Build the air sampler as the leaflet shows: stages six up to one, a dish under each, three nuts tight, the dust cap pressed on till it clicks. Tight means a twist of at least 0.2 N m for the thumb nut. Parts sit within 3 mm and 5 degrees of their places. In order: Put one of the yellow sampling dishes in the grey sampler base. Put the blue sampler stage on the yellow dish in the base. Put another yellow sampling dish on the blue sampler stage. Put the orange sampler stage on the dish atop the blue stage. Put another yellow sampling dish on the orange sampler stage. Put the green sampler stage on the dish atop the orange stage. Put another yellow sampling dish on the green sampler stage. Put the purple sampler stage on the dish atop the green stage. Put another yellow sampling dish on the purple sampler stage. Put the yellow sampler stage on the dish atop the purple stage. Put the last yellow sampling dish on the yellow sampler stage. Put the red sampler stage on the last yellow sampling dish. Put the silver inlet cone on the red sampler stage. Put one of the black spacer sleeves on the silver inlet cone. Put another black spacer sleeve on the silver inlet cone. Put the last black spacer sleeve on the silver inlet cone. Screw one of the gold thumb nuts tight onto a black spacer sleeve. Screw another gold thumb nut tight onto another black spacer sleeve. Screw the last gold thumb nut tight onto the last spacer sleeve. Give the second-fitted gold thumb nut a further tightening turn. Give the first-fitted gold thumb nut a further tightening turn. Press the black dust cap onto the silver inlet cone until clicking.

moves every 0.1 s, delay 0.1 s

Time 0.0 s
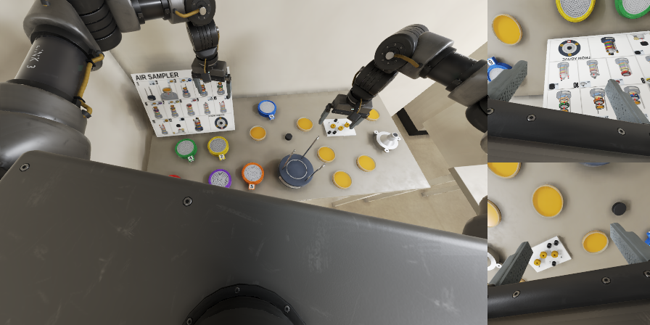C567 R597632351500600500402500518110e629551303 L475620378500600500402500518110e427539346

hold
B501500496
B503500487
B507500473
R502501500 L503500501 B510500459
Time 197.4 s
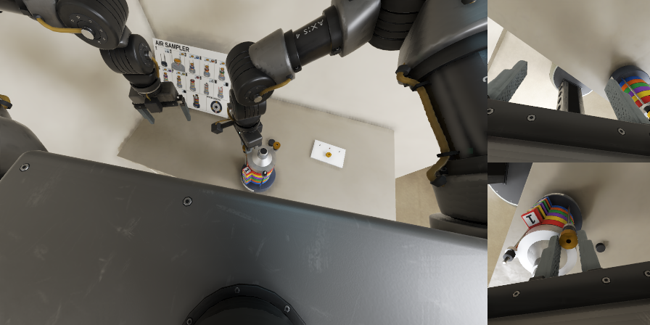C567 R507624319500600500465500594025e559521320 L444608336500600500599500511110e388517325

R500500500500560500500
R500500500501560500500
R500500500500559500500
R500500500500559500500
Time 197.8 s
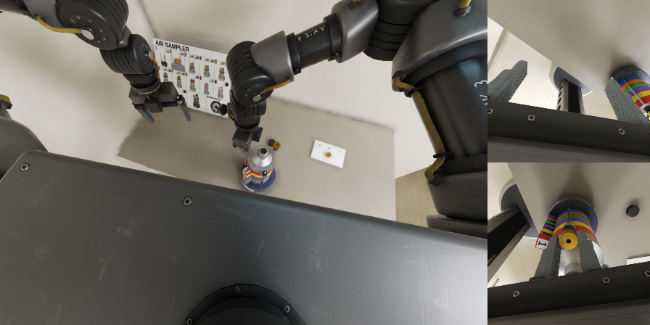C567 R507624319500600500535500594025e561526321 L444608336500600500599500511110e388517325

R500500500500559500500
R500500500500559500500e502507501
R500500500500559500500e497497499
R500500500500560499500
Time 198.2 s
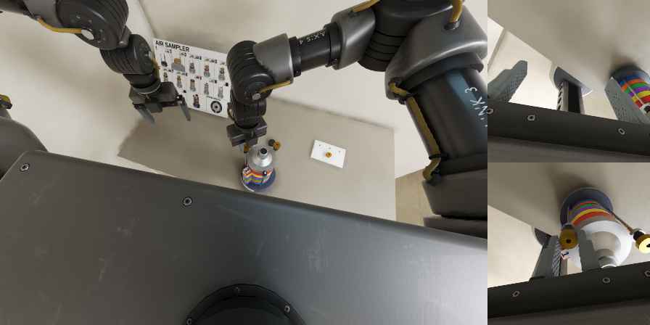C567 R507624319500600500595500531025e563531322 L444608336500600500599500511110e388517325

R500500500500559499500e498502500
R500500500500559500500e497499499
R500500500500559500500
R499500500500559500500e499501500
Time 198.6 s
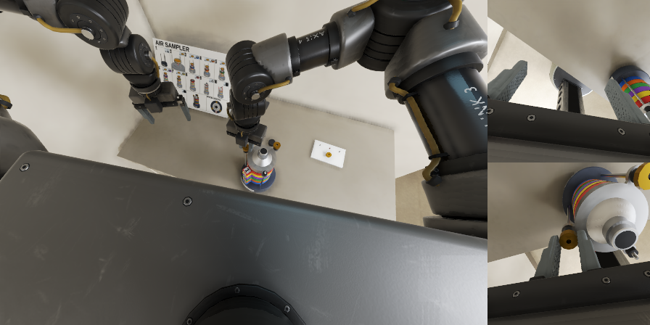C567 R507624319500600500588500453023e562530322 L444608336500600500599500511110e388517325

R499500500500559500500e500498500
R499500500500559500500
R499500500500559500500e499502500
R499500500500559500500e500499500
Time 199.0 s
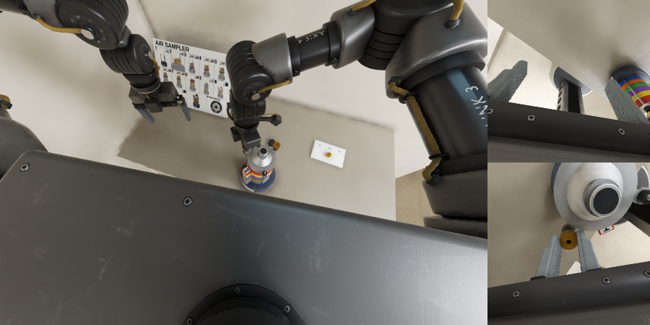C567 R507624319500600500527500404023e562530322 L444608336500600500599500511110e388517325

R499500500500558500500
R499500501500559500500e502506501
R499500501500559500500e500499500
R500500501500556500514e498496499
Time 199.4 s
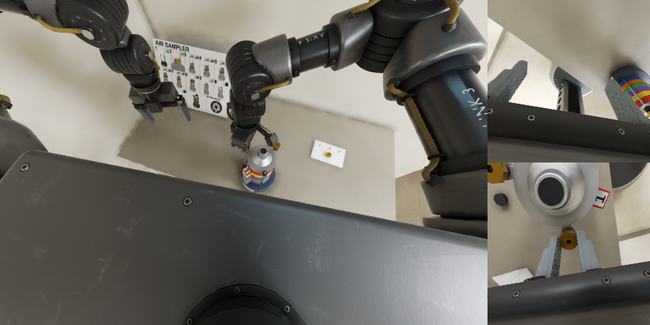C567 R507624319500600500459500409023e563531322 L444608336500600500599500511110e388517325

R500500501500538500513
R500500501500516500500
R500500500
R500500499500496500500
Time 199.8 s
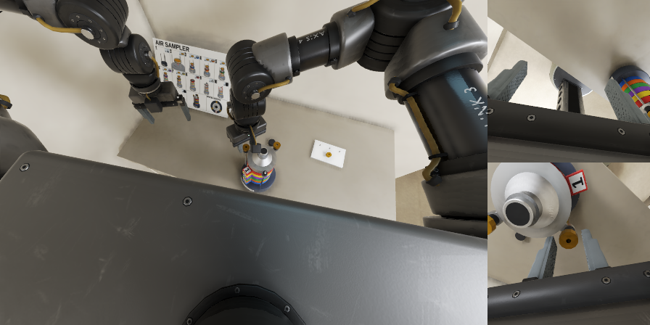C567 R507624319500600500413500451036e563531322 L444608336500600500599500511110e388517325

R500500499500477500500
R500500499500455500500
R500500500500442500500e496487498
R500500500500439500500
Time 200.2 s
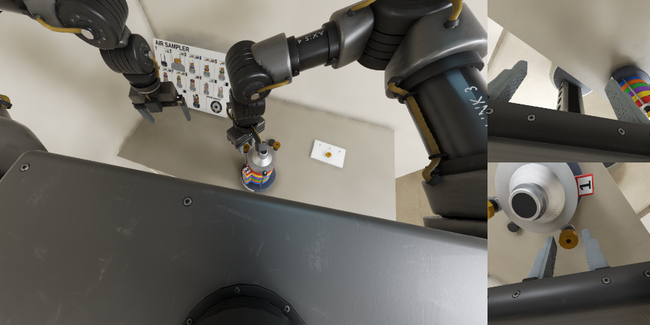C567 R507624319500600500430500428036e562529322 L444608336500600500599500511110e388517325

R501500500500439500500
R501500499500438500500e496486497
R501500500500438500500
R500500500500438500500
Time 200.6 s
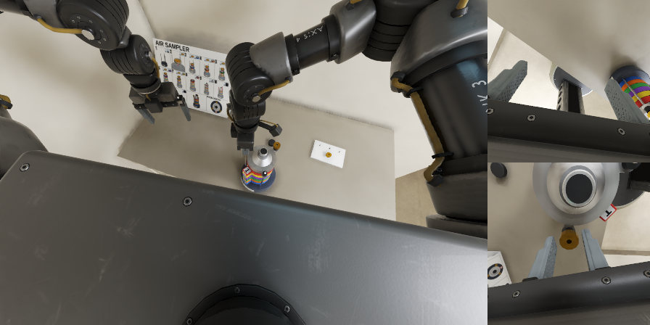C567 R507624319500600500495500400036e560525321 L444608336500600500599500511110e388517325

R499500500500439500500e494486496
R500500500500439500500
R501500500500439500500
R500500499499439500500
